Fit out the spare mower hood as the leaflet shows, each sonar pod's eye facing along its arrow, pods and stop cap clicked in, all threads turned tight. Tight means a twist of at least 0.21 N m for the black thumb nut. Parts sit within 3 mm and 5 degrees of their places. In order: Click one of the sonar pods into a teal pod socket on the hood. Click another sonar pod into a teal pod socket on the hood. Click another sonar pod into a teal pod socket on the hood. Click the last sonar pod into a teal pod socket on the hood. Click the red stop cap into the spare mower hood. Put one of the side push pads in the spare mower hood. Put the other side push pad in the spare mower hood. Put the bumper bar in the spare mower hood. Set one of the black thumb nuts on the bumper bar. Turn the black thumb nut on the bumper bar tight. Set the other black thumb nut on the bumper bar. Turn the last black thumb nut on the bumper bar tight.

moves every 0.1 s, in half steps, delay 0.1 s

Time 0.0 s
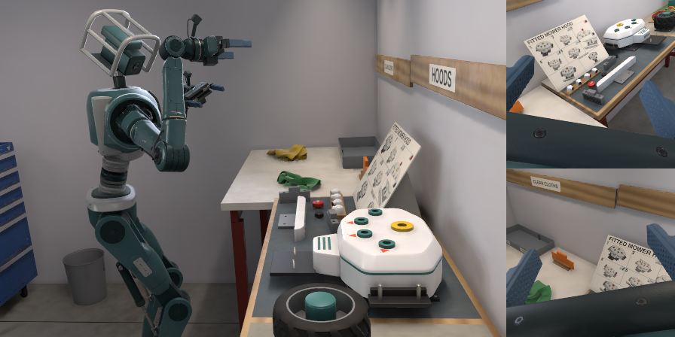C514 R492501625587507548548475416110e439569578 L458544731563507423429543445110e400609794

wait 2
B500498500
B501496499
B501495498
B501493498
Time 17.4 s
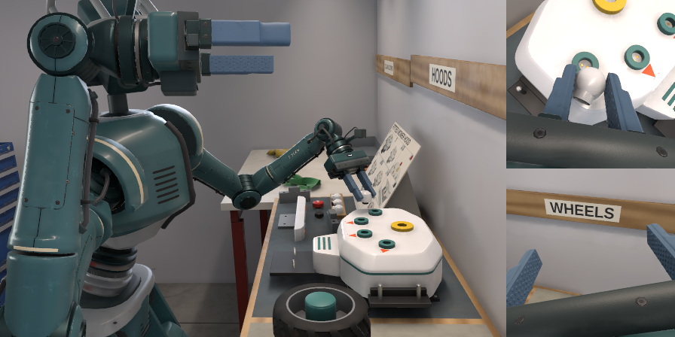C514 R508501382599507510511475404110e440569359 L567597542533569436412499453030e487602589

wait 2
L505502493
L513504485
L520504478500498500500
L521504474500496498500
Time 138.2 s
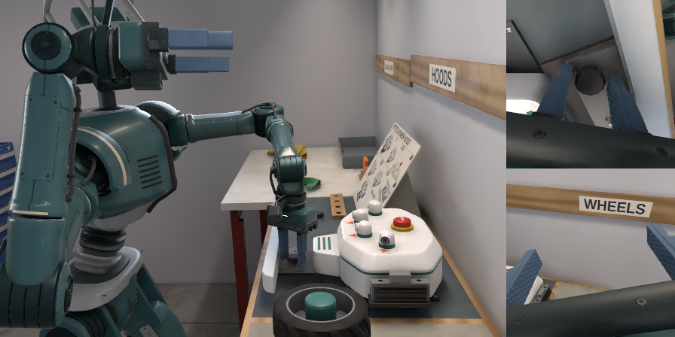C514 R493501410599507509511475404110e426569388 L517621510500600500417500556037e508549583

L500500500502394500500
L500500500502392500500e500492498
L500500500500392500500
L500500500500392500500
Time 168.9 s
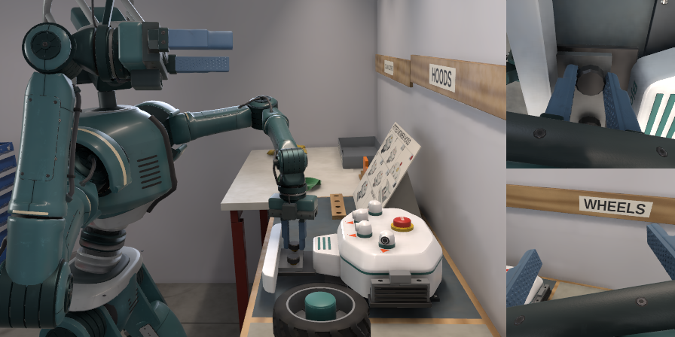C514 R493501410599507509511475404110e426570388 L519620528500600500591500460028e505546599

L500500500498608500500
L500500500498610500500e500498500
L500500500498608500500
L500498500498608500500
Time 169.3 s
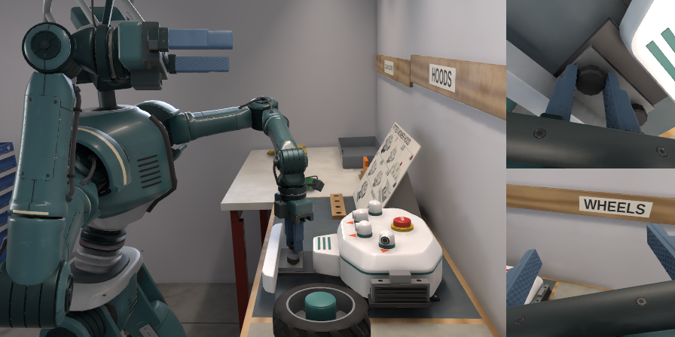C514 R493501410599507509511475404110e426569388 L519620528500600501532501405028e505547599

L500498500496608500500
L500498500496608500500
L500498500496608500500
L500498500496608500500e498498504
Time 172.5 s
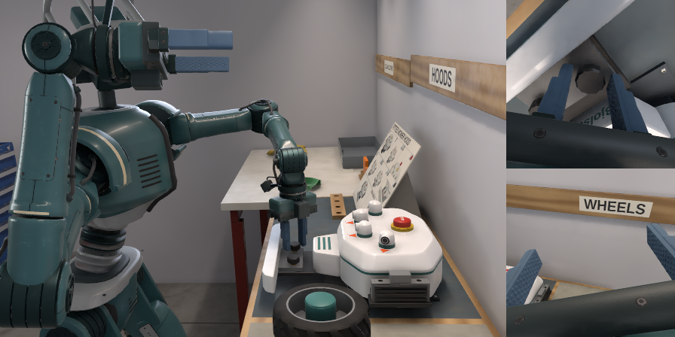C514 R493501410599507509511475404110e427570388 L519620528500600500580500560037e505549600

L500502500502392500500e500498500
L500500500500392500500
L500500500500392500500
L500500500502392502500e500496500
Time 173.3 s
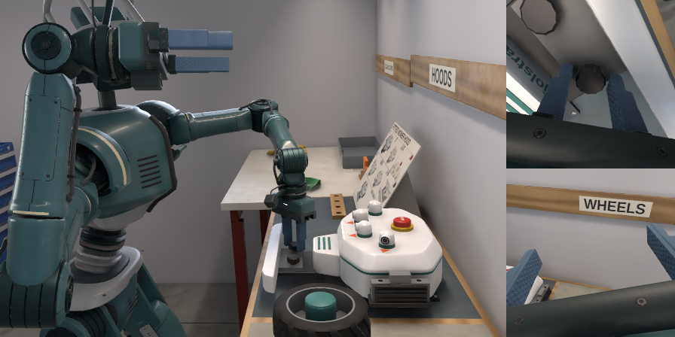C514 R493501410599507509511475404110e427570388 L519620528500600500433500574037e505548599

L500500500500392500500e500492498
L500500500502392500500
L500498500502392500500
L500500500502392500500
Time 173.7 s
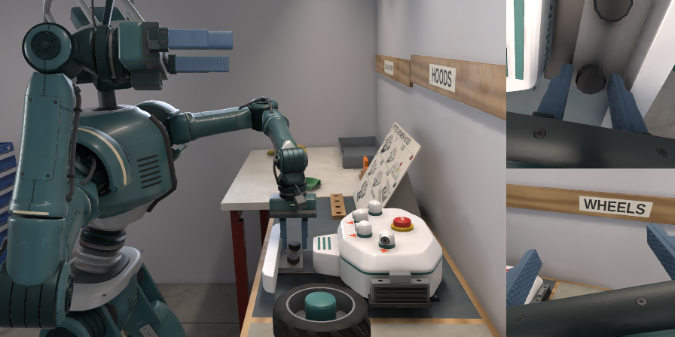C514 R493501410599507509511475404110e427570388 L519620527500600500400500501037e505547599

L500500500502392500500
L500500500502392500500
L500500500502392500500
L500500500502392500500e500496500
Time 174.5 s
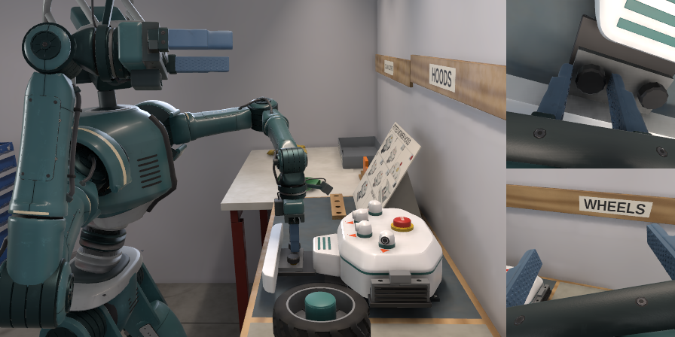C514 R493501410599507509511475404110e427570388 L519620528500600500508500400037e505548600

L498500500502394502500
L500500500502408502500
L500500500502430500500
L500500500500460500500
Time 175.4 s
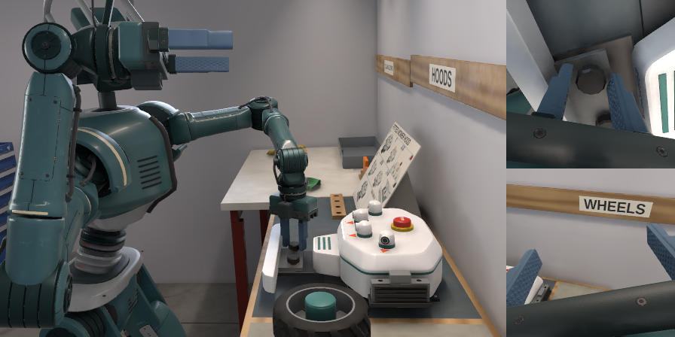C514 R493501410599507509511475404110e426569388 L519620528500600500580500440037e505547599

hold
hold
L500500500500508500500
L500500500500546500500
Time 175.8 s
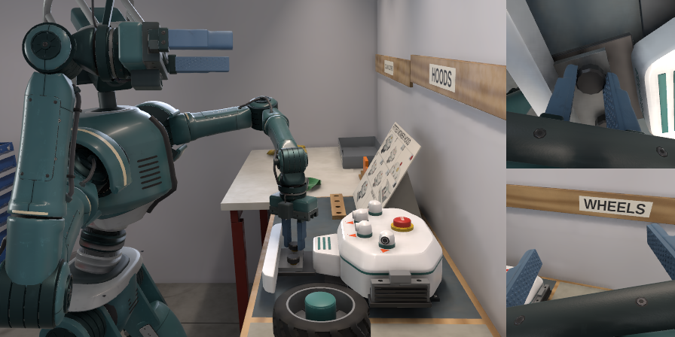C514 R493501410599507509511475404110e426569388 L519620528500600500580500440028e505547599

L500500500500588500500
L500500500498606498500e500498500
L500500500498608500500
L500500500498608500500
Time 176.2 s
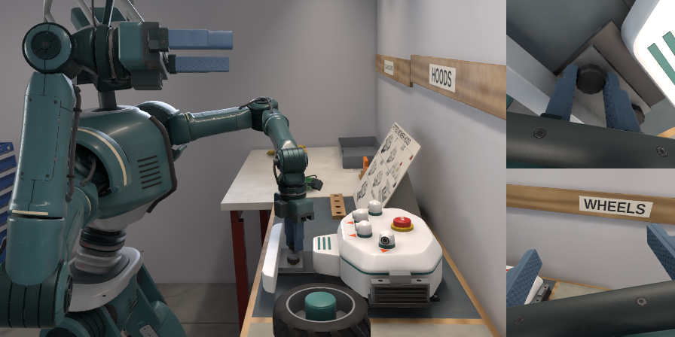C514 R493501410599507509511475404110e426569388 L519620528500600500536500407028e505547599

L500500500496608500500
L500500500496608500500
L500500500496608500500e498496504
L500500500496610500500
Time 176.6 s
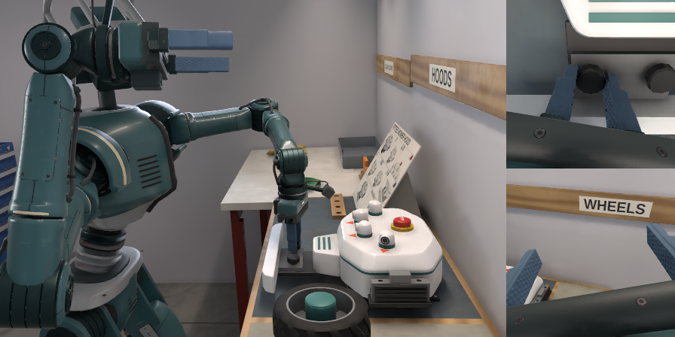C514 R493501410599507509511475404110e427570388 L519620528500600501456501410028e505548599

L500500500496610500500
L500500500496608502500
L500500500498608502500
L500500500498608502500
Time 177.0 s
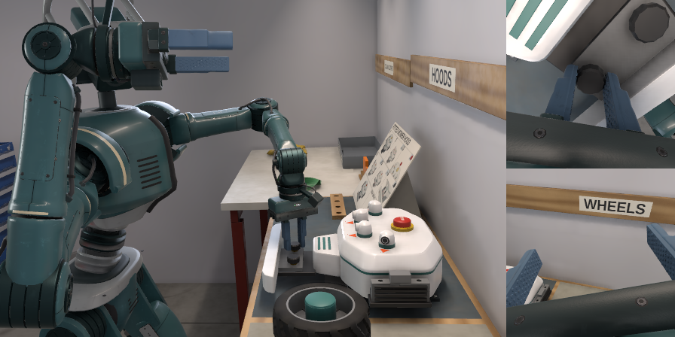C514 R493501410599507509511475404110e426569388 L519620527501600501404501472028e505548599

L500500500498608502500e500498500
L500500500498608502500
L500500500498608502500
L500500500498608502500
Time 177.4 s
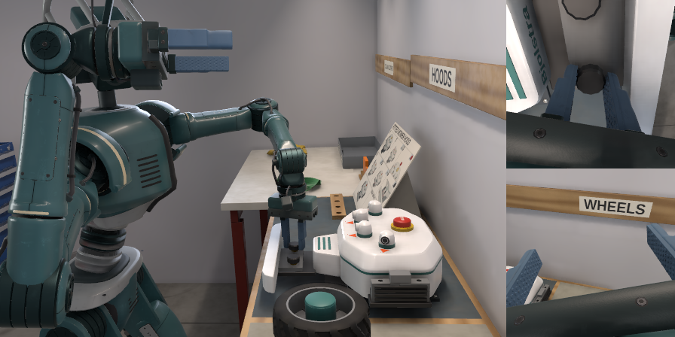C514 R493501410599507509511475404110e427570388 L519620527501600501414501552028e505548599

L500500500498608502500
L500500500498610502500e500500500
L500500500498608502500
L500500500498608500500
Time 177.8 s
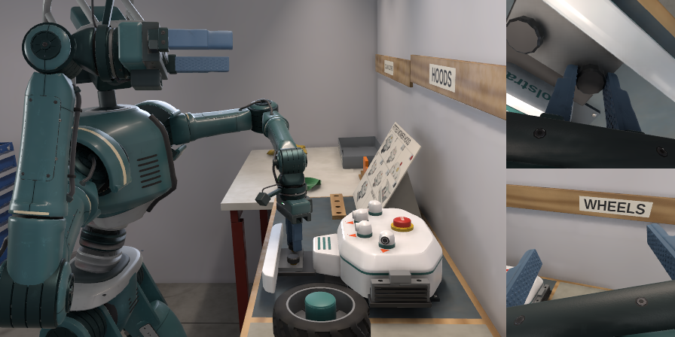C514 R493501410599507509511475404110e427570388 L519620528500600500481500598028e505549599

L500500500498608500500
L500500500498608500500e498498504
L500500500496606500500
L500500500496590502500
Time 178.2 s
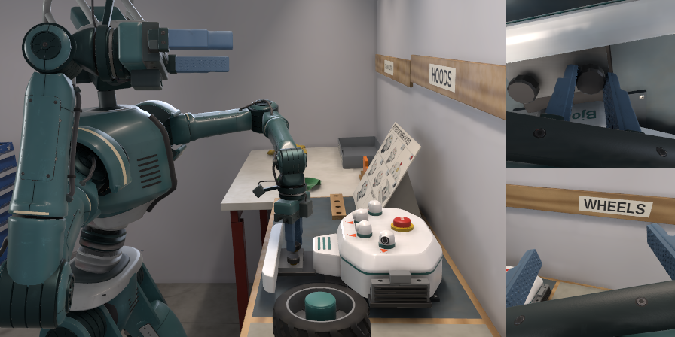C514 R493501410599507509511475404110e426570388 L519620528501600501559499581028e505549599

L500500500498570502500
L500500500498540502500
hold
hold
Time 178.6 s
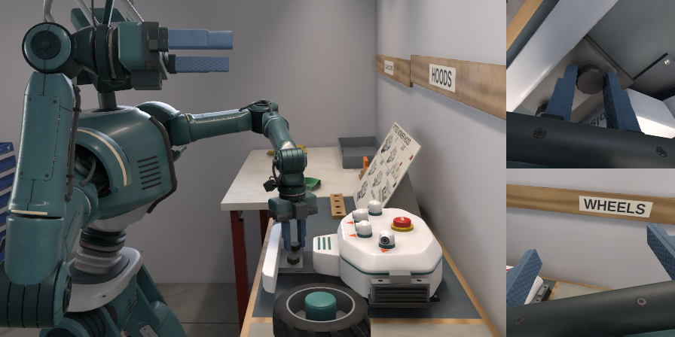C514 R493501410599507509511475404110e426569388 L519620528501600501591499540028e505549599

L500500500498500502510
L500500500498500502509
hold
hold
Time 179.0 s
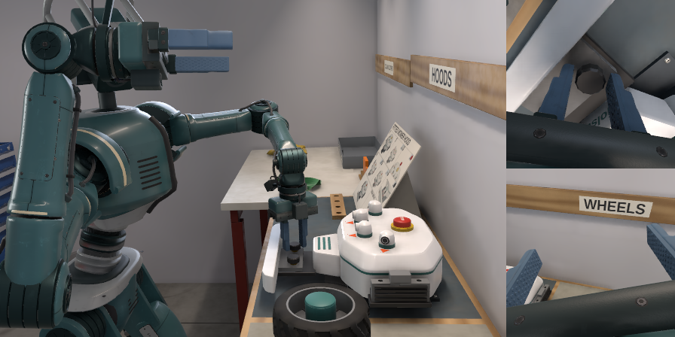C514 R493501410599507509511475404110e426569388 L519620528500600500592499540037e505549600

L500500500500492500500
L500500500500454500500e500496500
L500500500502414500500
L500500500502396500500
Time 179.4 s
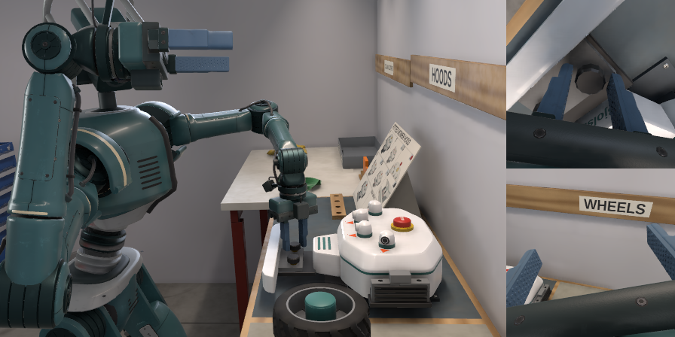C514 R493501410599507509511475404110e426569388 L519620528500600500585500553037e505549600

L498502500502392500500
L500500500500392500500e500492498
L500500500500392500500
L500498500502392500500
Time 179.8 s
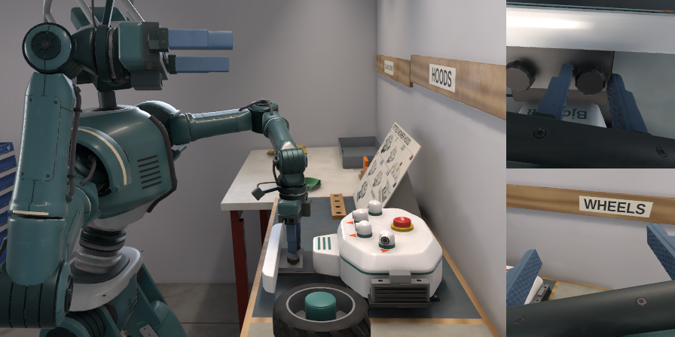C514 R493501410599507509511475404110e426570388 L519621528500600500519500598037e505548600

L500500500502392502500
L500500500500392500500
L500500500500390500500
L500500500502392500500
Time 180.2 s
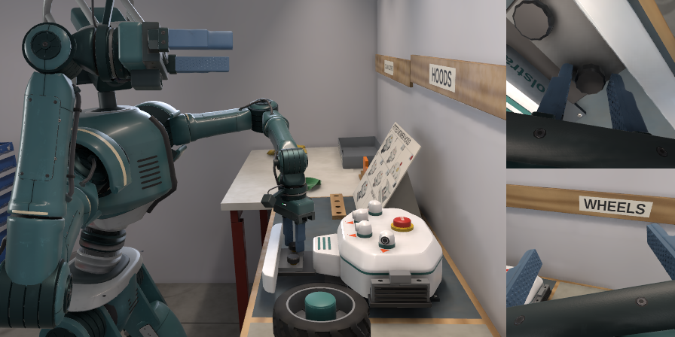C514 R493501410599507509511475404110e426569388 L519620528500600500441500581037e505549600

L500500500502392500500e501494494
L500500498502392500500
L500500500502392500500
L500500500502392500500
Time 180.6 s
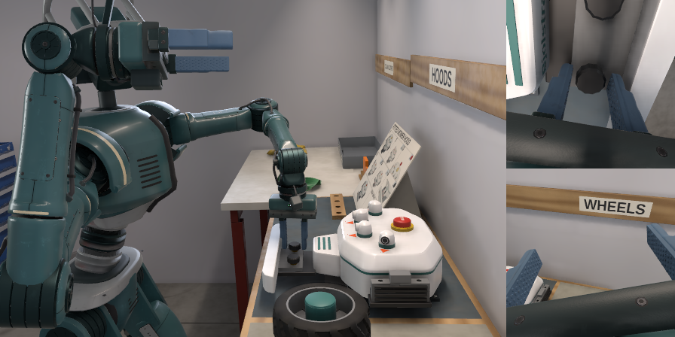C514 R493501410599507509511475404110e427570388 L519620527500600500401500511037e505548599

L500500500500392500500
L500500500500392500500e500492498
L500500500502392500500
L500500500502392500500
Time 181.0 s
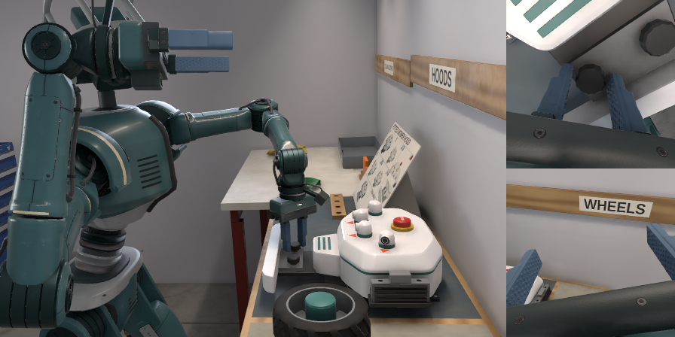C514 R493501410599507509511475404110e427570388 L519620528500600500425500434037e505548599

L500500500502390500500
L500500500502392500500
L500500500502392500500
L500500500502392500500
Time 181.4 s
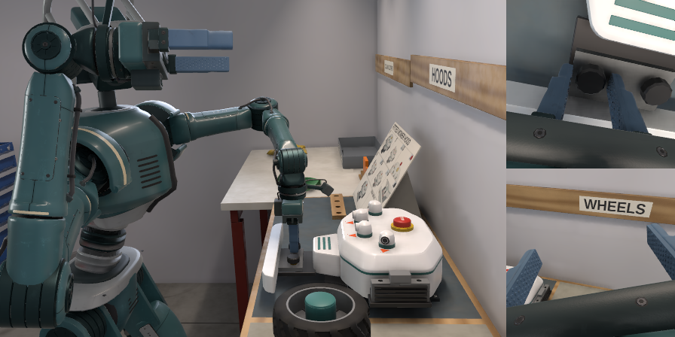C514 R493501410599507509511475404110e427570388 L519620527500600500498500400037e505547599

L500500500500396500500e500492498
L500500500500408500500
L500500500500428500500
L500500500500462502500
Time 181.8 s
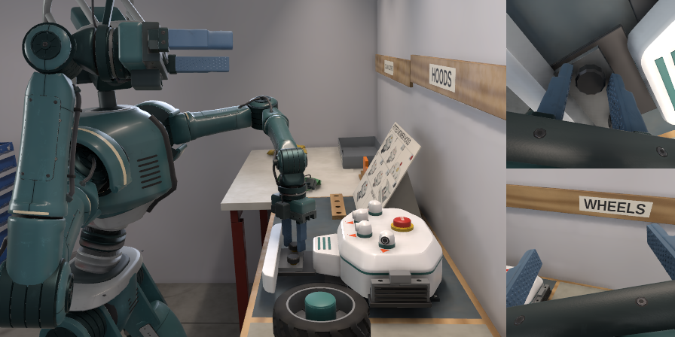C514 R493501410599507509511475404110e427570388 L519620528500600500569500427037e505546599

L500500500500488502500
hold
hold
L500500500500500500463
hold
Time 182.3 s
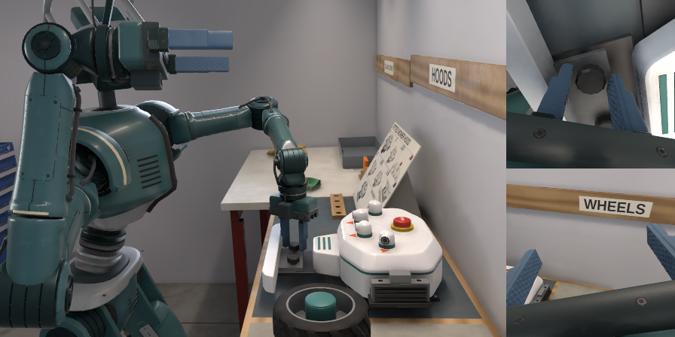C514 R493501410599507509511475404110e426570388 L519620528500600500581500441037e505547599

hold
hold
L500500500500508500500
L500500500500548498500
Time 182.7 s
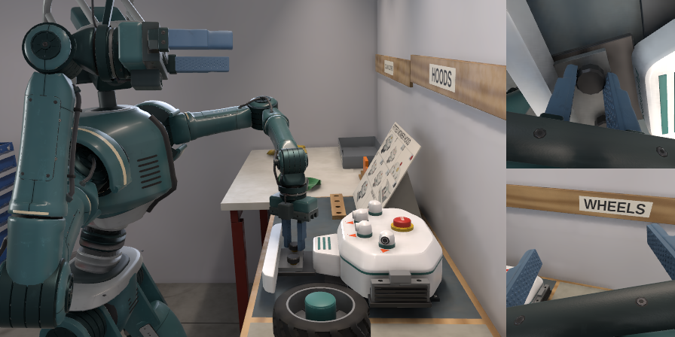C514 R493501410599507509511475404110e426570388 L519620528500600500581500441028e505547599

L500500500500588498500
L500500500498604500500
L500500500498608500500
L500500500498608500500e500498500
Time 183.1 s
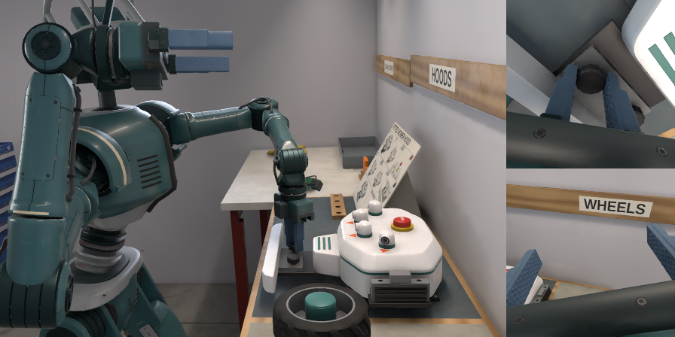C514 R493501410599507509511475404110e426570388 L519620528500600501537501407028e505547599

L500500500496608500500
L500500500496608500500
L500500500496608500500
L500500500496608500500
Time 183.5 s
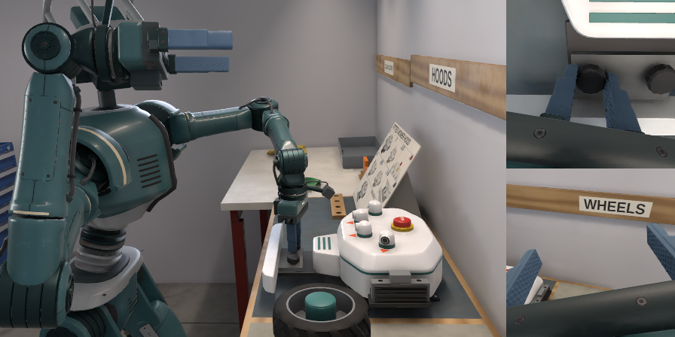C514 R493501410599507509511475404110e427570388 L519620528500600501457501410028e505548599

L500500500496608502500e498498504
L500500500496610502500
L500500500496608502500
L500500500496608502500
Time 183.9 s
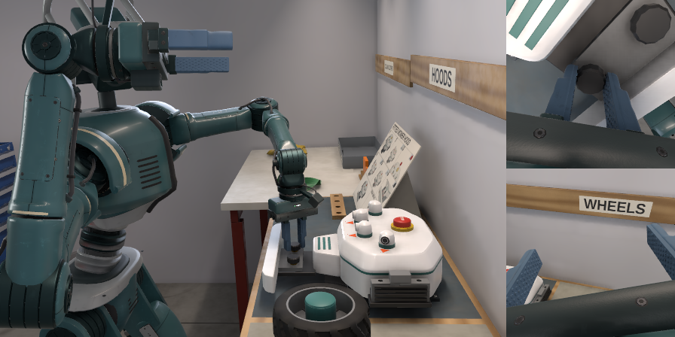C514 R493501410599507509511475404110e426570388 L519621528501600501404501471028e505548599

L500500500498608502500
L500500500498608502500e500498500
L500500500498608502500
L500500500498608502500
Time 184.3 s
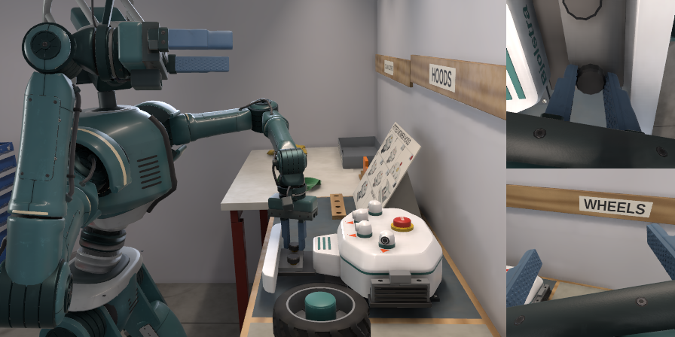C514 R493501410599507509511475404110e426569388 L519621528501600500414501551028e505548599

L500500500498608502500
L500500500498610502500
L500500500498610500500e500500500
L500500500498608500500
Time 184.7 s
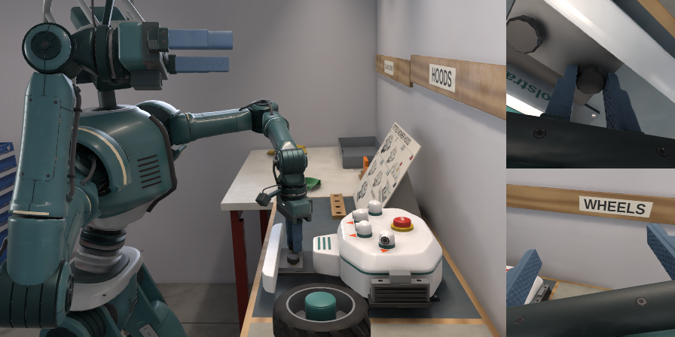C514 R493501410599507509511475404110e427570388 L519621528500600500480500598028e505549599

L500500500498608500500
L500500500496610500500
L500500500496606502500e498496504
L500500500496590502500
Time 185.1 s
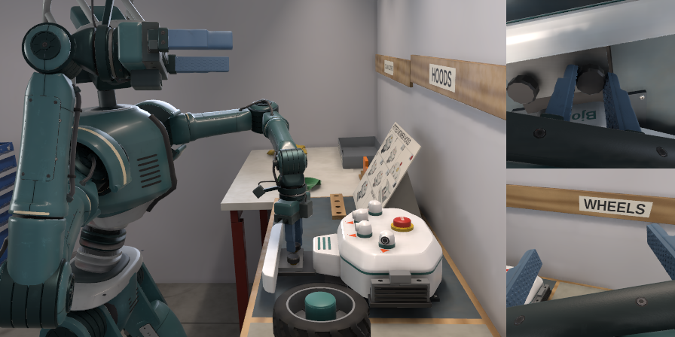C514 R493501410599507509511475404110e427570388 L519621528501600501559499581028e505549599

L500500500498570502500
L500500500498540502500
hold
hold
